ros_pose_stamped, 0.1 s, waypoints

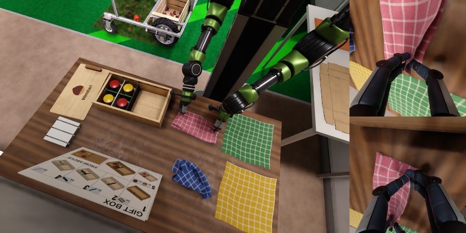R 376 -221 34, 24 0 -97, -94 -25 -23, 0, tips 0 -5 145, 12 4 146, -12 3 147. L 405 -23 33, 41 -4 -91, -91 3 -41, 0, tips 0 6 146, 12 -3 148, -12 -2 147. Base. Camera 777 -179 813, -41 -8 -91, -34 94 7
right_pose: {position: {x: 0.3756, y: -0.2207, z: 0.0337}, orientation: {x: -0.786, y: 0.606, z: -0.096, w: 0.072}}
right_gripper: {position: 0.0000}
right_thumb: {thumb_x: 0.0000, thumb_y: -0.0047, thumb_z: 0.1448}
right_index: {index_x: 0.0115, index_y: 0.0036, index_z: 0.1462}
right_middle: {middle_x: -0.0115, middle_y: 0.0030, middle_z: 0.1467}
left_pose: {position: {x: 0.4053, y: -0.0234, z: 0.0333}, orientation: {x: -0.678, y: 0.704, z: -0.159, w: 0.137}}
left_gripper: {position: 0.0000}
left_thumb: {thumb_x: 0.0000, thumb_y: 0.0061, thumb_z: 0.1456}
left_index: {index_x: 0.0115, index_y: -0.0030, index_z: 0.1479}
left_middle: {middle_x: -0.0115, middle_y: -0.0020, middle_z: 0.1471}
base: {forward: 0.0000, left: 0.0000, turn_left: 0.000}

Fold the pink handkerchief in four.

right_pose: {position: {x: 0.3696, y: -0.2205, z: 0.0275}, orientation: {x: -0.782, y: 0.611, z: -0.096, w: 0.074}}
right_thumb: {thumb_x: 0.0000, thumb_y: 0.0100, thumb_z: 0.1371}
right_index: {index_x: 0.0115, index_y: -0.0081, index_z: 0.1407}
right_middle: {middle_x: -0.0115, middle_y: -0.0089, middle_z: 0.1405}
left_pose: {position: {x: 0.4012, y: -0.0229, z: 0.0273}, orientation: {x: -0.673, y: 0.709, z: -0.158, w: 0.139}}
left_thumb: {thumb_x: 0.0000, thumb_y: -0.0108, thumb_z: 0.1376}
left_index: {index_x: 0.0115, index_y: 0.0111, index_z: 0.1414}
left_middle: {middle_x: -0.0115, middle_y: 0.0108, middle_z: 0.1412}
base: {forward: 0.0001, left: -0.0002, turn_left: 0.000}
